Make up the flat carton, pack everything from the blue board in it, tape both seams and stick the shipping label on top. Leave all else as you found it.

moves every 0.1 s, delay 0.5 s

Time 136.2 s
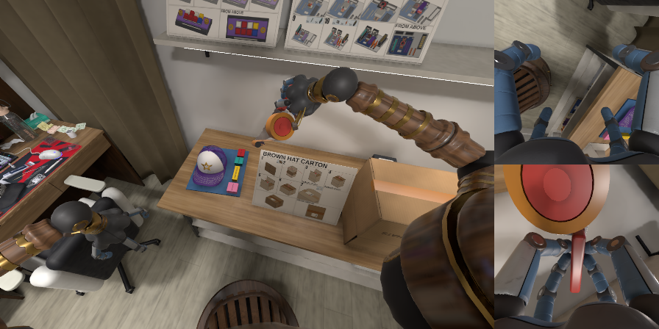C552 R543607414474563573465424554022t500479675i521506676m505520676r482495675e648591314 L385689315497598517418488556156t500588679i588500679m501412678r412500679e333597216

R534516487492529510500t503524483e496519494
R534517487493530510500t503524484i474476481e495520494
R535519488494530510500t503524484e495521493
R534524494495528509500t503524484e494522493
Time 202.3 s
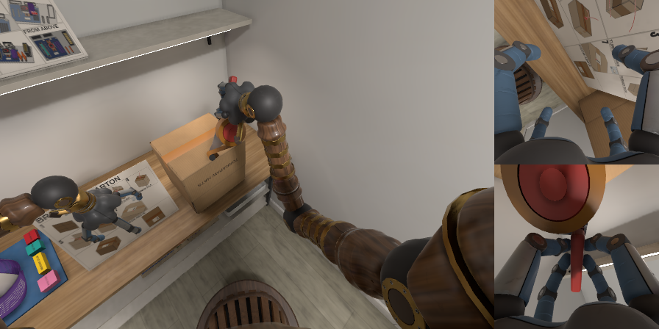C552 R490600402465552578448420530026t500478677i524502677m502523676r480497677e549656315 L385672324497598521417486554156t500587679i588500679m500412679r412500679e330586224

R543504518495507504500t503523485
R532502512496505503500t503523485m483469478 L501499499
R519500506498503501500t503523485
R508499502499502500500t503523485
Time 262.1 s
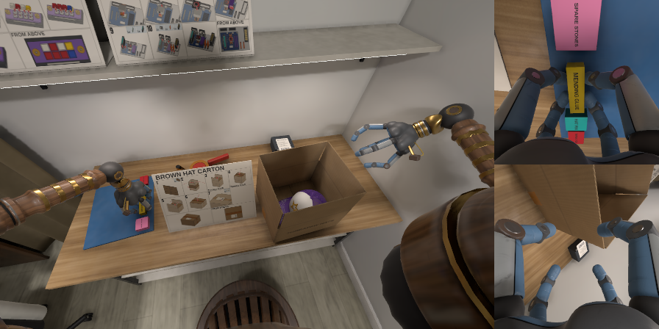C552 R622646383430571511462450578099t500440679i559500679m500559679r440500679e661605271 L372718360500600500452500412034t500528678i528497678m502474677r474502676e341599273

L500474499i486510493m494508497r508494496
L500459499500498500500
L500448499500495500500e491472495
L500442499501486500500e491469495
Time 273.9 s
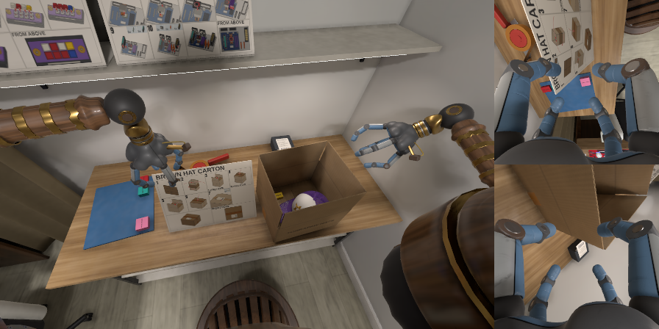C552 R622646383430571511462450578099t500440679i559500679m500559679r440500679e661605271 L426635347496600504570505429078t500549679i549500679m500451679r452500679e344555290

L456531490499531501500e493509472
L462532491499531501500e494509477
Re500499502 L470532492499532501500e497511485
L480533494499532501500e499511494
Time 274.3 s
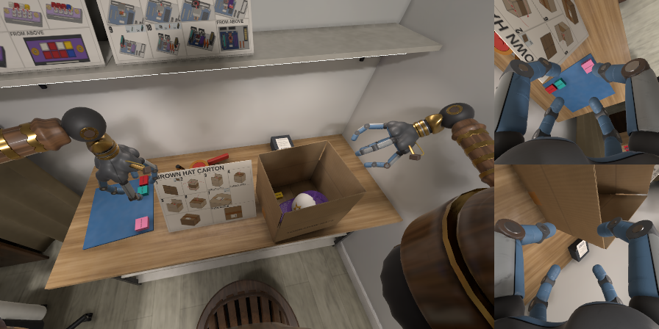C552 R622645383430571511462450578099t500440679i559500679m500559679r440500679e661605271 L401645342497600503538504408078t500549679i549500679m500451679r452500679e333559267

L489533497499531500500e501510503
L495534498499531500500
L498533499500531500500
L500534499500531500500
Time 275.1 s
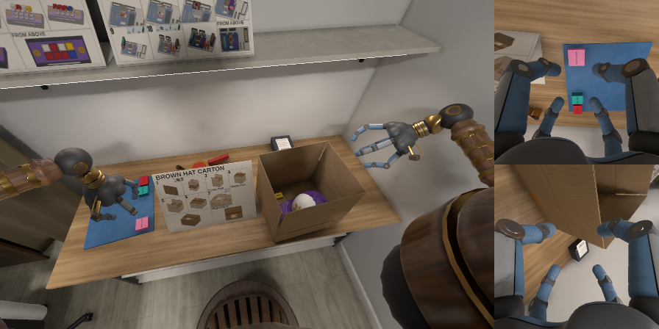C552 R622646383430571511462450578099t500440679i559500679m500559679r440500679e660605271 L379676338499600501445500417078t500549679i549500679m500451679r452500679e329569252

L499519498500517500500
L500511498500510500500
L500503499500504500500
hold
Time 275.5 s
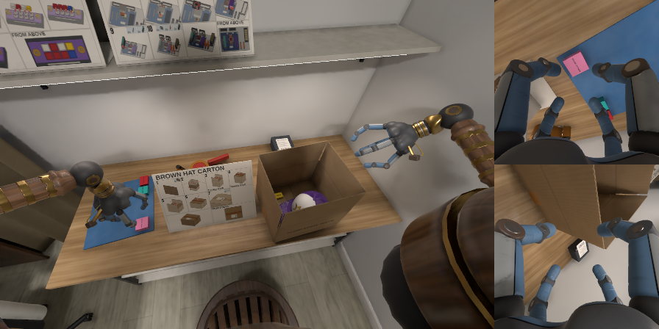C552 R622646383430571511462450578099t500440679i559500679m500559679r440500679e660605271 L379691338500600500413500451078t500549679i549500679m500451679r452500679e330574256

hold
hold
L499510499
L499521499
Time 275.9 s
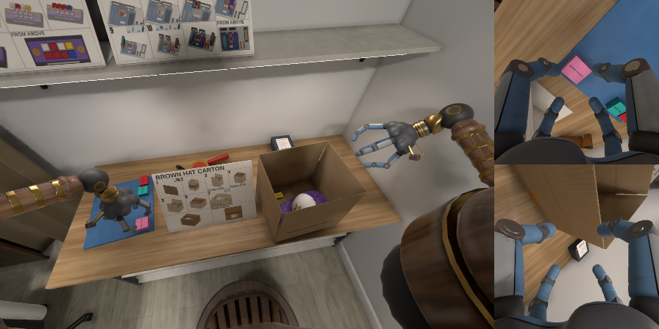C552 R622646383430571511462450578099t500440679i559500679m500559679r440500679e661605271 L379698338500600500404500473078t500549679i549500679m500451679r452500679e331577259

L500526499
L499526499
L499523499
L500521499e504513505
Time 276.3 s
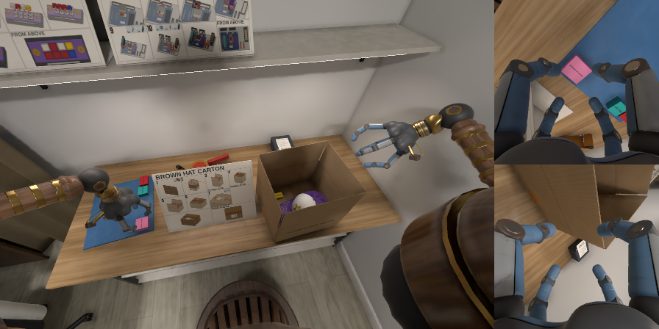C552 R622646383430571511462450578099t500440679i559500679m500559679r440500679e660605271 L378698338500600500404500473078t500549679i549500679m500451679r452500679e331577259

L499519499e504511505
L500516499e504511504
L500509499e502506502
hold
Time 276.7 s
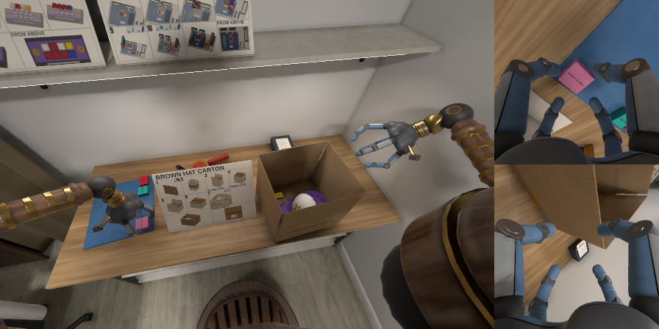C552 R622646383430571511462450578099t500440679i559500679m500559679r440500679e661605271 L378710338500600499404500472078t500549679i549500679m500451679r452500679e333585260

hold
hold
Lt500496500i496500500m500504500r503500500
Lt500490500i491500500m500510500r508500500
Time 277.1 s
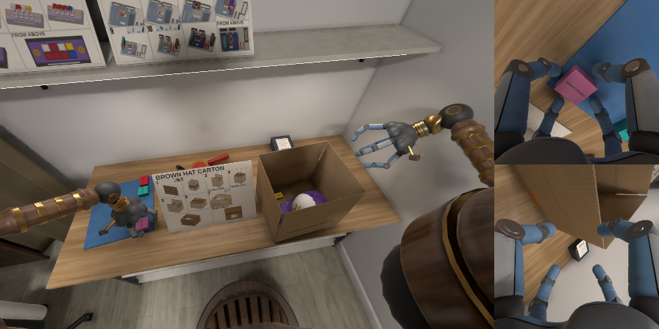C552 R622646383430571511462450578099t500440679i559500679m500559679r440500679e660605271 L378718338500600500404500472078t500549679i549500679m500451679r452500679e334591262

Lt500487499i487500499m500513499r512500500
Lt500487499i487500499m500513499r512500500
Lt500487500i487500500m500513500r512500500
Lt500501500i499500500m500501500r512500500
Lt500498498i496501498m500505498r503500498
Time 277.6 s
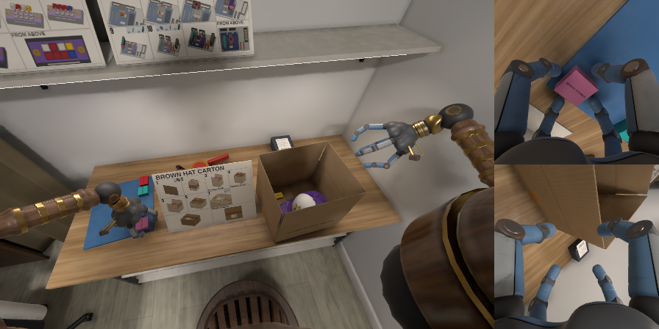C552 R622646383430571511462450578099t500440679i559500679m500559679r440500679e660605271 L378718338500600500404500472073t500546679i547500679m500453679r453500679e334591262

Lt500493496i490501495m500511495r508500495
Lt500488495i484500493m500516493r512500493
Li484500493m500516493r514500493
hold
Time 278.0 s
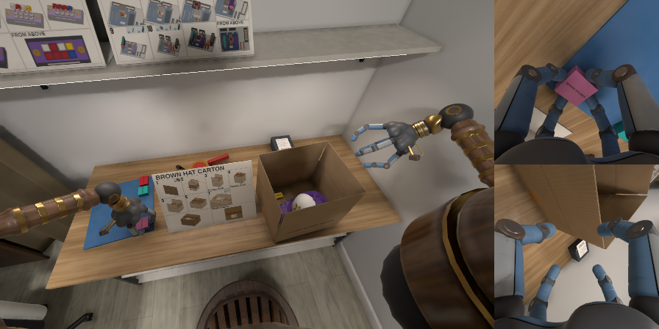C552 R622646383430571511462450578099t500440679i559500679m500559679r440500679e660605271 L378718338500600500404500472050t500534681i536499680m500464681r465500680e334591262

Lr513500494
L499500499
hold
hold
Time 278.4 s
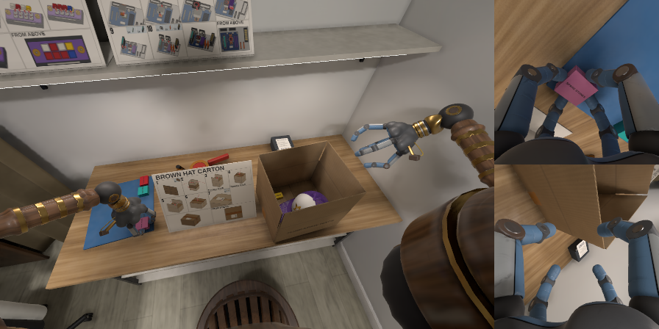C552 R622646383430571511462450578099t500440679i559500679m500559679r440500679e660605271 L378718338500600500404500472049t500534679i535500679m500465679r466500679e334591262

hold
hold
hold
hold
hold
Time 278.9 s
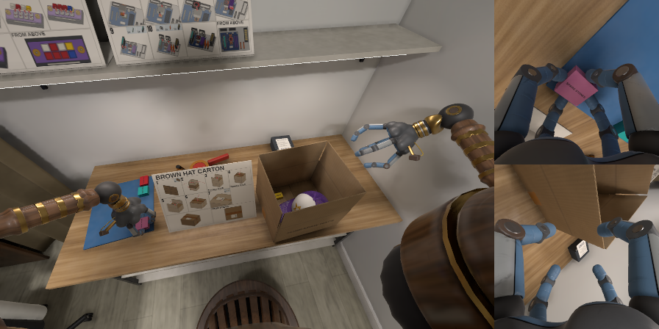C552 R622646383430571511462450578099t500440679i559500679m500559679r440500679e660605271 L378718338500600500404500472049t500534679i535500679m500465679r466500678e334591262

L500498499
L500488499
L500474499
L499459499500498500500
L500448499500496500500e493468495
L500440499501492500500e493462493
L501436499501488500500e494461491
L503434500500484500500e496465492
Re500499502 L506435501500482500500e498466495
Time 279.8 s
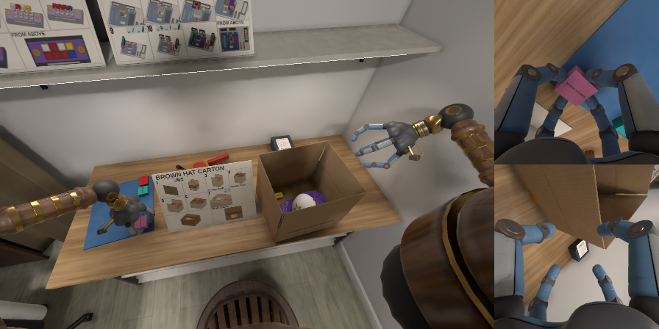C552 R622646383430571511462450578099t500440679i559500679m500559679r440500679e661605271 L378713338500600500404500473049t500534679i535500679m500465679r466500678e333587261

L516438503501482500500e501467503
L526442505501482500500e503471510
L537448507501484499500e507476521
L545455509500486499500e509479530
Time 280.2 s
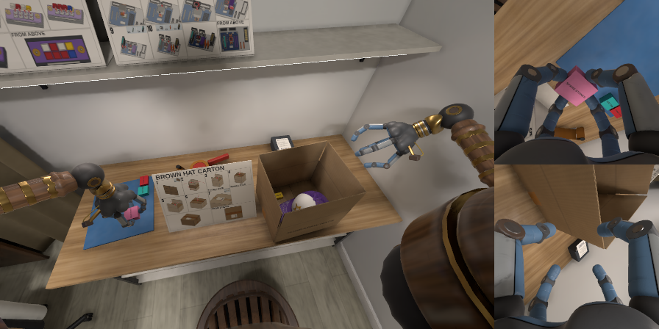C552 R622646383430571511462450578099t500440679i559500679m500559679r440500679e660605271 L379687338499600502408500461049t500534679i535500679m500465679r466500678e330571256

L551460511500488500500e513482540
L554464512501489500500e517484545
L557469512501491499500e520486547
L559475511500492499500e525487551
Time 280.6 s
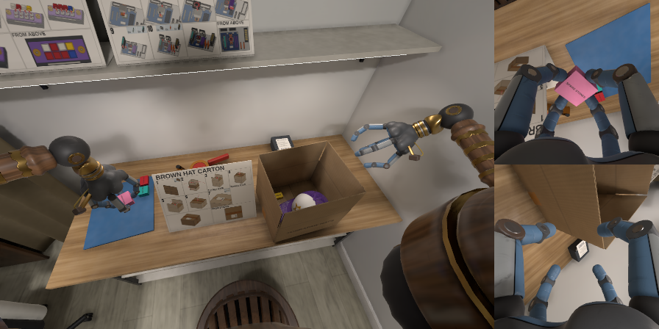C552 R622646383430571511462450578099t500440679i559500679m500559679r440500679e661605271 L386660339498600503422500438049t500534679i535500679m500465679r466500678e330557256

L561483512500494499500e529492554
L558490511500496499500e531498552
L536495506e520500532
Lm501515493r512500495
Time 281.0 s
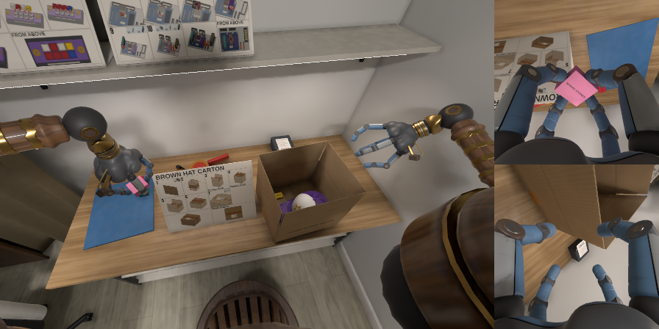C552 R622646383430571511462450578099t500440679i559500679m500559679r440500679e660605271 L407642344496600504436501424049t500534679i535500679m500465679r466500678e335548271

hold
hold
hold
hold
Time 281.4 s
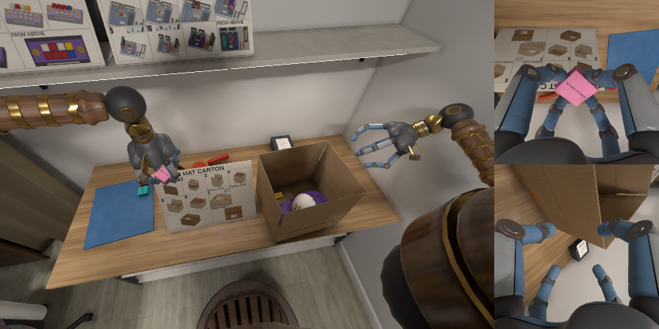C552 R622646383430571511462450578099t500440679i559500679m500559679r440500679e660605271 L433634349496600503443501418049t500534679i535500679m500465679r466500678e348543294

L528500506
L555501512501499500500e538504548
L566501514e548503554
L565500513500499500500e550504549
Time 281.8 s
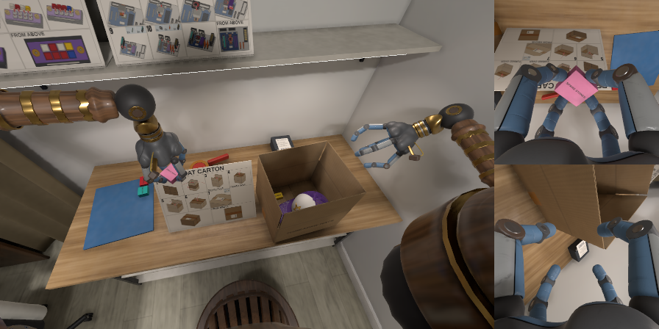C552 R622646382430571511462450578099t500440679i559500679m500559679r440500679e660605271 L436633349497600504443501418049t500534679i535500679m500465679r466500678e349543296

L563500511500499499500e552505544
L562501511501499499500e554506540
L562500511501499499500e555506536
L562500511501499499500e558506532
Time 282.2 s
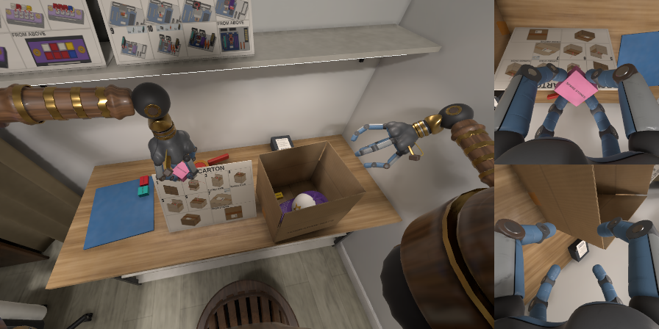C552 R622646383430571511462450578099t500440679i559500679m500559679r440500679e661605271 L449634352497600504444502417049t500534679i535500679m500465679r466500678e358544306

L563501512501499499500e559508528
L563501513501499499500e560508524
L563500513501499499500e562508520
L562501512e563509516
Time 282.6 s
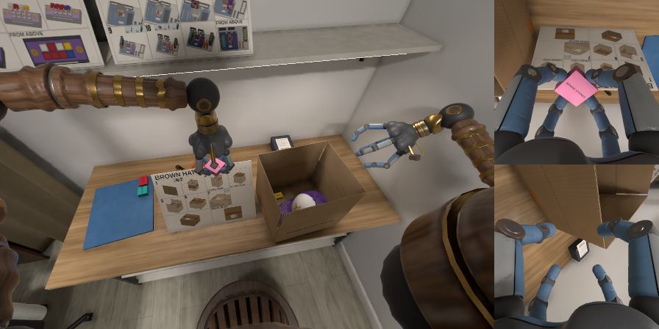C552 R622646382430571511462450578099t500440679i559500679m500559679r440500679e660605270 L477634357496600503445501416049t500534679i535500679m500465679r466500678e380545325

L560507511502499499500e562513512
L554517511502499499500e557517508
L536536507e540526505
L516555503e522534503
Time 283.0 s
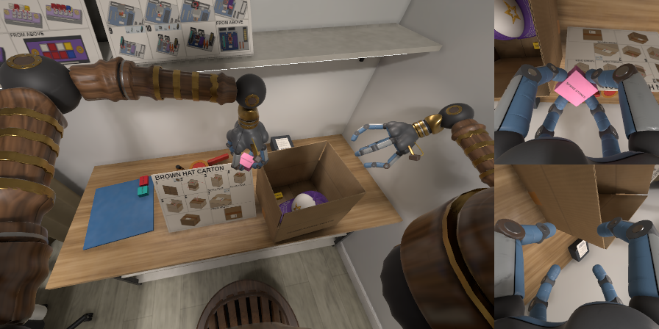C552 R622646382430571511462451578099t500440679i559500679m500559679r440500679e660605270 L505635363496600503447501415049t500534679i535500679m500465679r466500678e407548338

Re499500503 L502564501e511538501
L497565500e508539500
L497565499e507540498
L498565498501500499500e510540497
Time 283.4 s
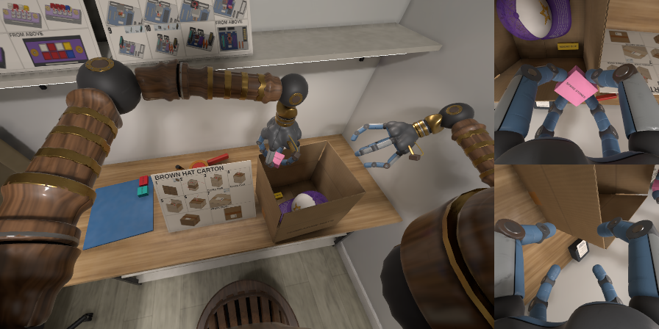C552 R621646382430571511462450578099t500440679i559500679m500559679r440500679e660605270 L532639368496600503448501414049t500534679i535500679m500465679r466500678e433552343

L498563499e512537496
L498558499i484500493e510537494
L497547499e508530494
L497536499e508523495
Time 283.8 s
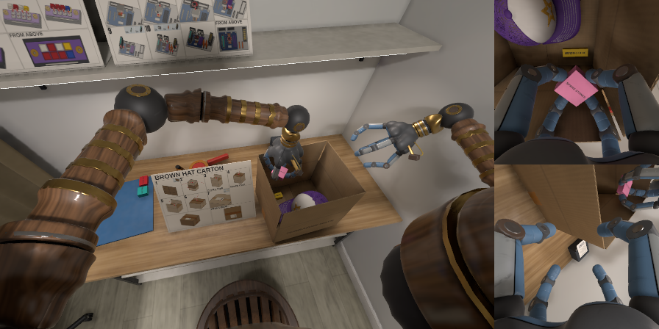C552 R621646382430571511462450578099t500440679i559500679m500559679r440500679e660605270 L537666369496600504449501414049t500534679i535500679m500465679r466500678e441568343

L497525499e507517496
L498518499
L498514499
L499514499
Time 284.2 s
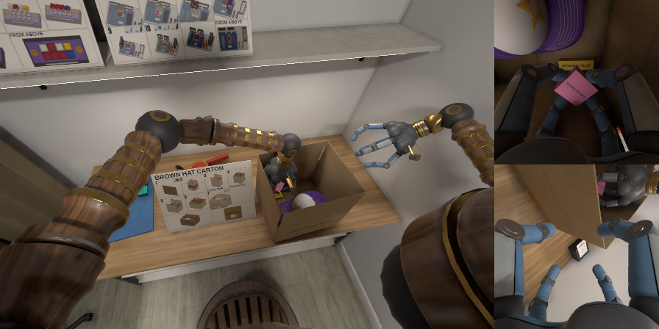C552 R621646382430571511462450578099t500440679i559500679m500559679r440500679e659605270 L537693369496600504449501414049t500534679i535500679m500465679r466500678e445584341

L499513499t501489495r511501496
L499511499
L499506499
hold
